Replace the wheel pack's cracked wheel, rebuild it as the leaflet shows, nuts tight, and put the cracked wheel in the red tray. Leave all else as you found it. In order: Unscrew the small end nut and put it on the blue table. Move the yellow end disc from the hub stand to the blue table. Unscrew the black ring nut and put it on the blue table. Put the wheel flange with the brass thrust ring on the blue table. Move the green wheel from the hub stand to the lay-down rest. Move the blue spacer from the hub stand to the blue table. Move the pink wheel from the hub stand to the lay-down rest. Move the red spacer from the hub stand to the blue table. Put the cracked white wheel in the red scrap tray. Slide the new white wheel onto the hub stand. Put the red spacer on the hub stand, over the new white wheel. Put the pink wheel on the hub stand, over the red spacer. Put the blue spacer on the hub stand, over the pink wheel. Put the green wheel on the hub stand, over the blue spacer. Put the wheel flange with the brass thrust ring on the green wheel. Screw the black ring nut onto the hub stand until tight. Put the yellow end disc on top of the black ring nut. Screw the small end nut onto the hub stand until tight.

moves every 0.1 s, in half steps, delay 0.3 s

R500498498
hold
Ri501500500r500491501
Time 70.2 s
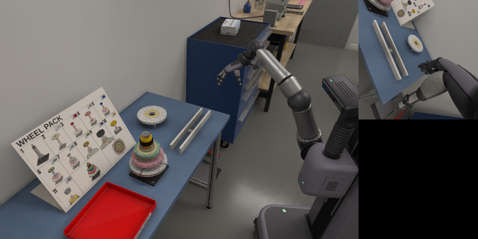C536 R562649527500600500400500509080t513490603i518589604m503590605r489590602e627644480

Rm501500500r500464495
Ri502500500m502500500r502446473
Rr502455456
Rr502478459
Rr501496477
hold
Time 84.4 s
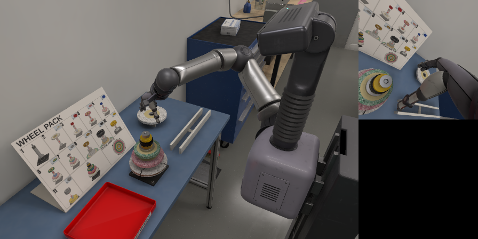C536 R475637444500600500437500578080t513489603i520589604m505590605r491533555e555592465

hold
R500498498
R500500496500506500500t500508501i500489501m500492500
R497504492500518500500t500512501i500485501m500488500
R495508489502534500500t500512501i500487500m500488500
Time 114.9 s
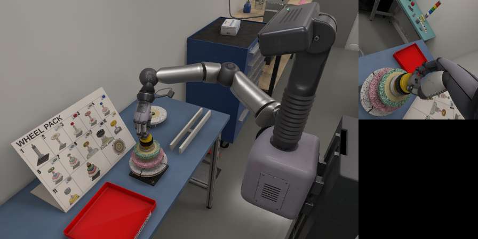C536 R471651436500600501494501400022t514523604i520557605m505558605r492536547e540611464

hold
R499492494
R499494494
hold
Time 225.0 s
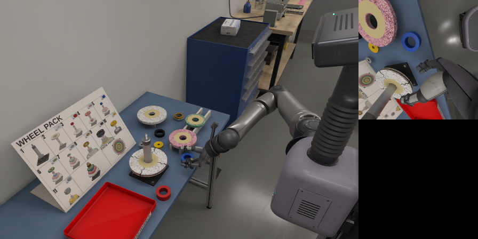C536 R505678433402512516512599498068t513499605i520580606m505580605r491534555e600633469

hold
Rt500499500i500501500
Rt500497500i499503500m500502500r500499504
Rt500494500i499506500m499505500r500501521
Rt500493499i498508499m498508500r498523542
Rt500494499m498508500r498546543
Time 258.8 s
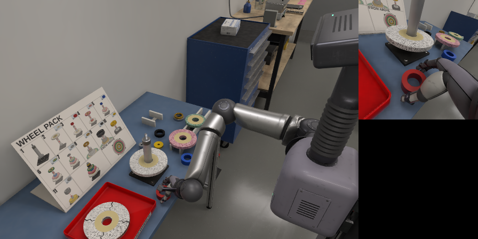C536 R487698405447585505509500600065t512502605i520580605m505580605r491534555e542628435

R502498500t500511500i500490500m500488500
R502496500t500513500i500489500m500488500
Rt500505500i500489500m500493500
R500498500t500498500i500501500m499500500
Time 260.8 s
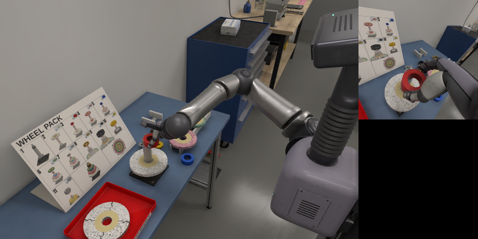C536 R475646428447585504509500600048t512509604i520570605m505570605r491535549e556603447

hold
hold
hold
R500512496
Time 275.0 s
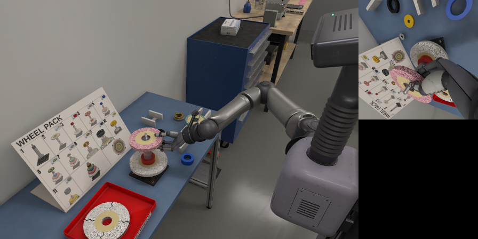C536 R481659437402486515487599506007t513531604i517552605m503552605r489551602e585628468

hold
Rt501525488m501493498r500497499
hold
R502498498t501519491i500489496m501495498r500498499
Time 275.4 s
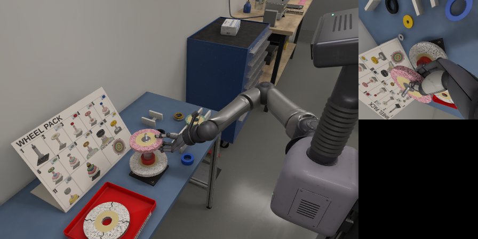C536 R481660437402487515487599506007t513531604i517552605m503552605r489551602e585628467

Rt500507498i500496499m500498499r500499500
R500500498t500499500i500501500m499500500r500501500
R500502498t500498500i500502500m499502500r500502500
R500504498t501498500i500504500m500503500r500503500
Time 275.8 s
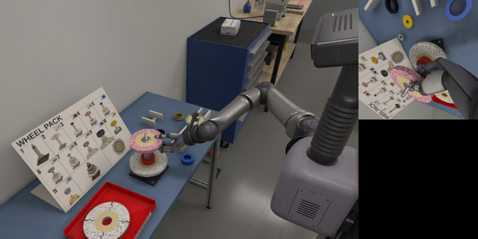C536 R481660437402487515487599506008t512531604i517552605m504552605r489552602e585628468

R500510498t501497500i500504500m500504500r500505500
R500516498500500498500t500491500i500508500m500508500r500506500
R500522498496500486500t500492500i500508500m500508500r501505500
R500526498493502471500i500507500m501507500
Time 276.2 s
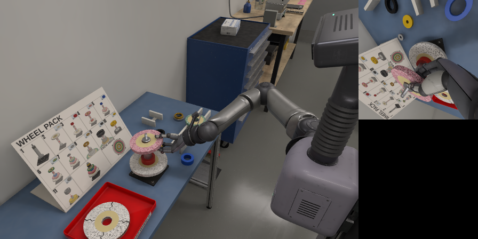C536 R481661437402486515487599506014t513528604i517555605m503555605r489554602e585629467

R500526498492502461500m501503500
R500526498491500459500i500501500m500499500e473478491
R500528498489500457500i500498500m500496500r500498499
R500530498489500457500i500497500m500495500
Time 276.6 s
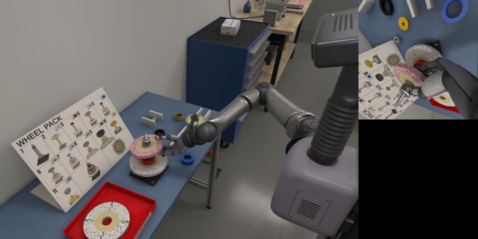C536 R481666437401498516498600503031t513520604i517564605m503564605r489561603e583627467

R500530496491500459500i500495500r500497499
R500530496492500463500
R500528496495500472500m500498500
R500522498496500484500
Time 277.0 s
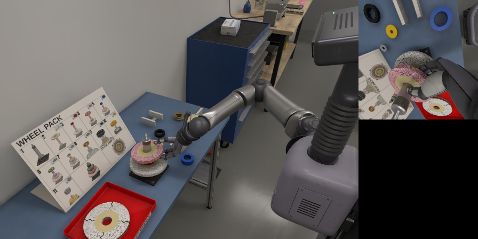C536 R481672438404525516525597497029t513520604i517562605m504561605r490561602e577623465

R502512498499500492500
R502504498
hold
Rm500501500r500501500
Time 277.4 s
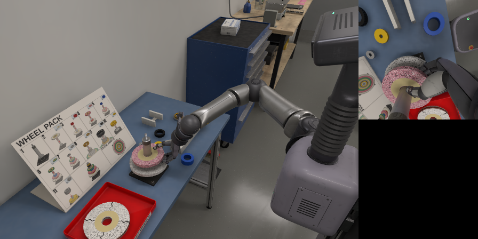C536 R481678437410540514540592494027t513520604i517559605m504559605r490560602e574623463

hold
R504498498
R525498493
R551498490
R573498490506496497500
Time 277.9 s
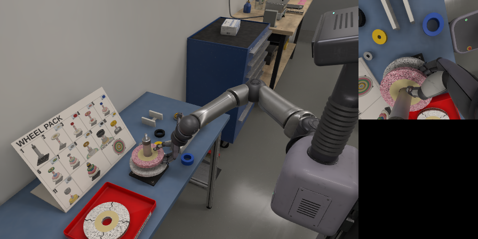C536 R481678437410541515540591494027t513520604i517559605m504559605r490560602e573623463

R579500491511490495500
R566504501523478487500
R549508511534466480500e525492505
R534510518543458475500e512492503
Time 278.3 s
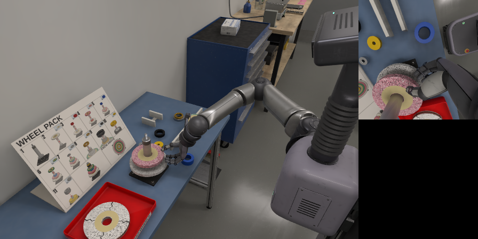C536 R492678436410542513542591497027t513520604i517559605m504559605r490560602e581622466

R527510521545456475500
R525508521547456475500
R525508521547456475500
R524508519547456475500
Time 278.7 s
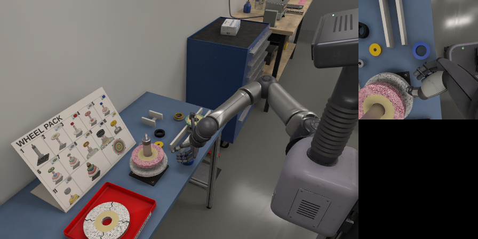C536 R500680439414551504550582529027t513520604i517559605m504559605r490560602e585621467

R522508520545456475500
R522508520545456475500
R522508520545456475500
R522508520545456475500
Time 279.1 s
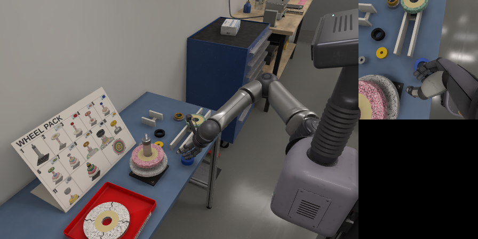C536 R505682443423564498548559565027t513520604i517559605m504559605r490560602e584618467

R522510518545456475500
R522508518545456475500
R522508516544458477500e502496500
R520506514538464480500
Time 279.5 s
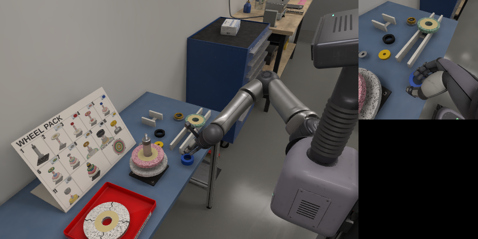C536 R509685446435576498533530590027t513520604i517559605m504559605r490560602e584615466

R515506510530472484500
R509504505519482490500
hold
hold
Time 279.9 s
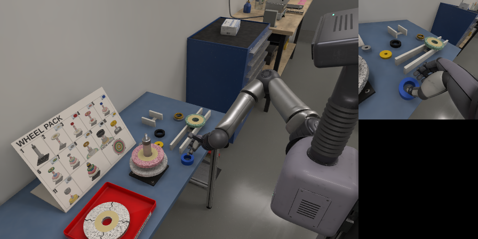C536 R513686450446584503512504599027t513520604i517559605m504559605r490560602e585614466

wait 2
Rt500496501i500504501m500502500r500499500
Rt500487501i501514502m500509501r500490496
Rt500477501i502522501m501520502r501479482
Rt500474498i502523499m502526500r502476464
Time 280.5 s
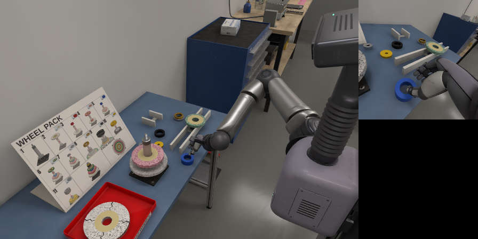C536 R514687450448585505509500600028t513519605i517560605m504560605r490560602e584614466

Rt500481497i502517497m502522498r502484461
Rr501494475
Rm500505499
Rr500500495
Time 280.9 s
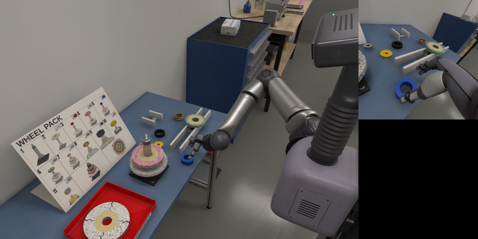C536 R514687450448585505509500600079t513494604i520585606m505585606r491534569e584614466

Rt500499500
hold
hold
hold
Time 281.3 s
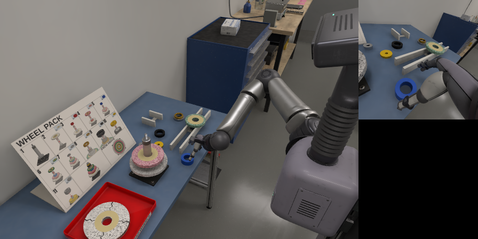C536 R514687450448585505509500600080t512490603i520589604m505590605r492533557e584614466

R496522496t500503501i500495501m500497500
R489544495500502502500t500505501i500492501m500495500
R483560496m500495500
R484558498t500505501i500496500m500495500
R490540499t500505500m500495500
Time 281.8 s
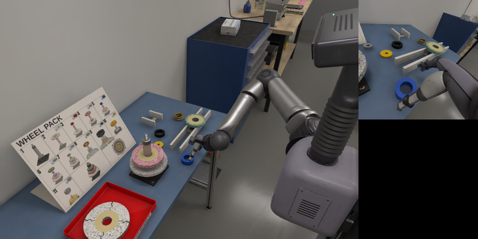C536 R513689450447585505509500600080t513490604i520586605m505588605r492534556e582616466

Rt500505501i500498500m500498500
Rt500513501i499493500m500495500r500500498
Rt500504500i500498500m500497500r500500499
Rt500513501i500494501m500492500r500500498
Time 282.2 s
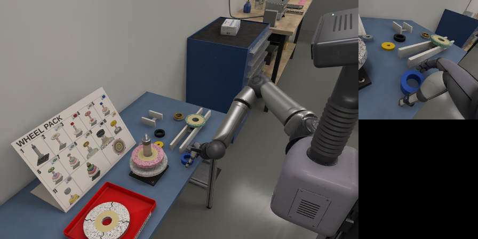C536 R511698450447585505510500600071t513497605i520580605m505582605r492534556e577619464

Rt500498499i500496500m500496500r500500501
Rt500506499i500489500m500489500
R498498498t500496499i500502500m500499500
Rt500504500i499500500m500497500r500500499
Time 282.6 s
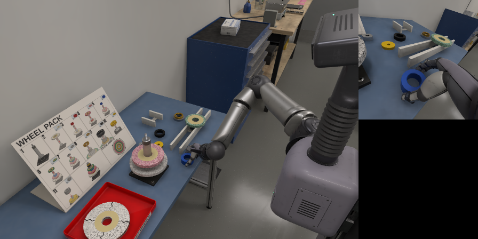C536 R511698450447585505510500600056t513507606i520575606m505576605r492534554e577619464

Rt501512500i500498500m500497499r500500497
Rt501518498i500491499m500491498
R500494498i500491499m500490498
R500472498t500515498i499490499m500489499r500500498
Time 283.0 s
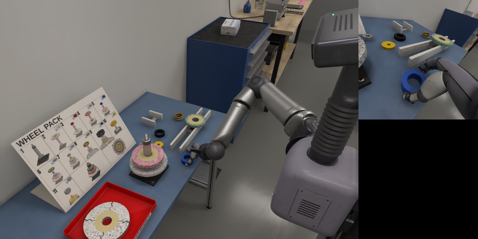C536 R511698450447585505509500600053t513507605i519573606m505572605r492534555e577619464

R498444496t501516498m500489499r500500498
R485414492r500500498
R470396487r500500498e511456495
R449386480
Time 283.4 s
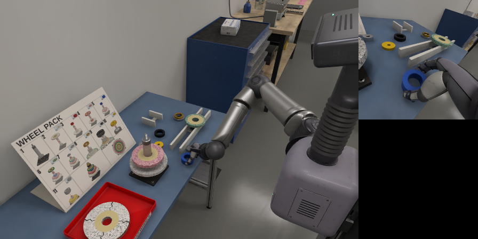C536 R510696450447585505509500600048t513509605i520570605m505570605r492534552e578617465

R435384475r500501498
R426382470
R424382468
R424382468500498500500r500501499
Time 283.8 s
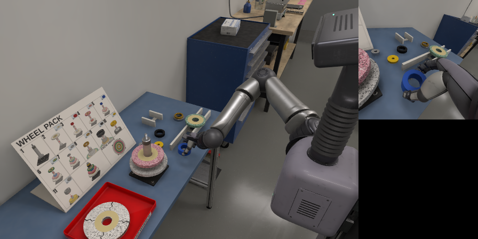C536 R504677448447585505510500600048t513509605i520569605m505570605r492534550e578608462

R424386470
R418398467
R412420466
R414458465r500501499e434498449
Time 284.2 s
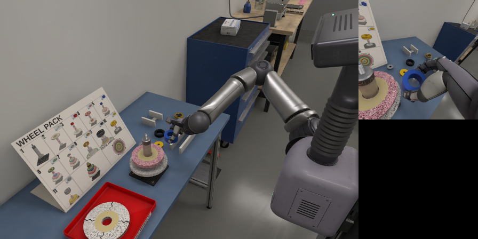C536 R490656443447585505509500600048t513509605i520569605m505570605r492535548e571599455

R426490470
R456506481
hold
hold
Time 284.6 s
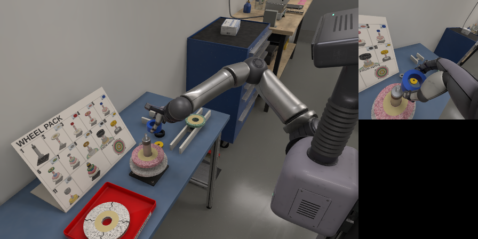C536 R475644437448585504509500600048t513509605i520569605m505570605r492536547e560597446

hold
hold
R500514498
R498528498
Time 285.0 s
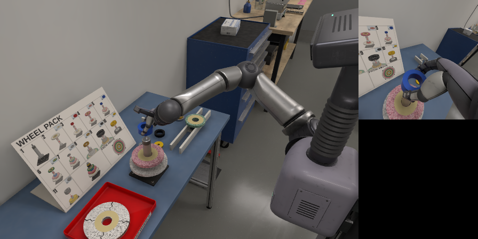C536 R471645435447585504509500600048t513509605i520569605m505570605r492536547e558597444

R498540498
R500540498t500517497
R502532498
R502522498
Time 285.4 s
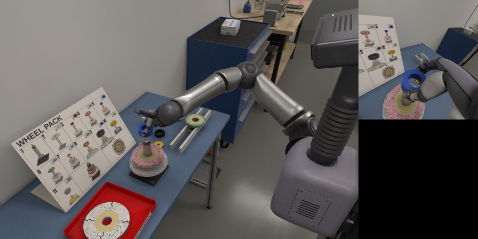C536 R471648435447585504509500600048t513509605i520569605m505570605r492536547e557599445

R502514498
R502514498500500498500
R502534498
R502558498
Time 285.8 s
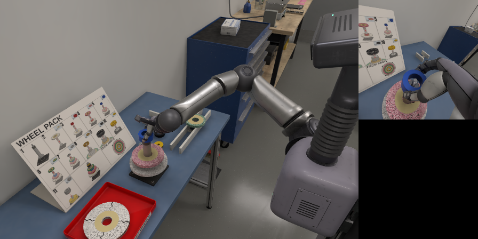C536 R470654435447585505509500600048t512509604i520569605m505570605r492536547e556601445

R502574498
R502576498
R502564498
R502548498
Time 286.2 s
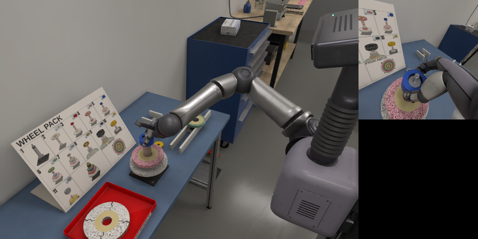C536 R470662435448585504509500600048t512509604i520569605m505570605r492536547e554605445

R502524498
R502510498
hold
hold
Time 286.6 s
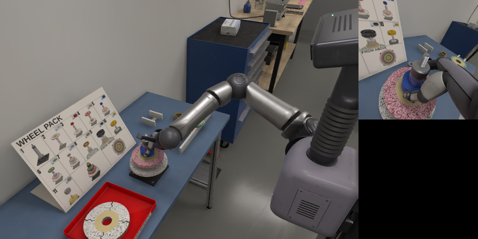C536 R470673435448585504509500600048t512509604i520569605m505570605r492536547e552609445

Rt501513499i500494500m500493499
Rt500504500i500498500m500498500
Rt500499500i500501500m500501500
Rt500498500i500502500m500502500
Rt500497500i499504500m500503500
Rt500496500i500504500m500504500
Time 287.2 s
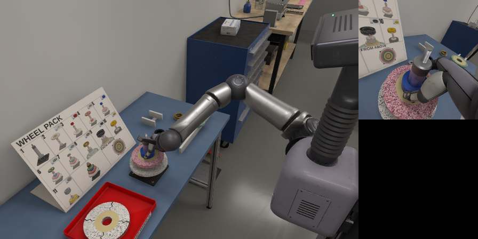C536 R471674435448585504509500600052t512507604i520571605m505572605r492536547e551609445

Rt500491500i500509500m500510500r500499504
Rt500493500i500507500
Rr500499504
Rt500499500r500499504
Rm500500499r500499504
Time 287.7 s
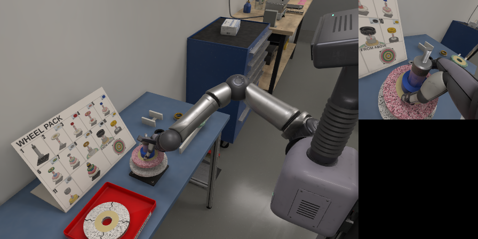C536 R471674435448585504509500600067t512499604i520579606m505580605r492535550e552609445

R500496498m500499500r500499504
R504494498m500498500
R518480496
R538468496
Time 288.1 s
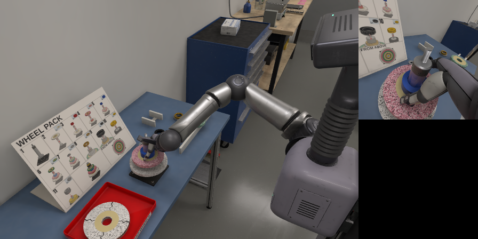C536 R471674435448585504509500600070t512498604i520580606m505581605r492534554e552609445

R558456493e542474530
R574454492
R589456490
R601460489
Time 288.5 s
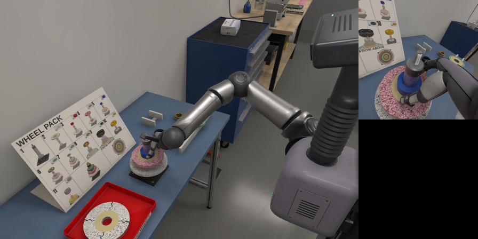C536 R476669435448585504509500600069t512498604i520580606m505580605r492534556e556606447

R599468487
R583474489
R551484492
hold
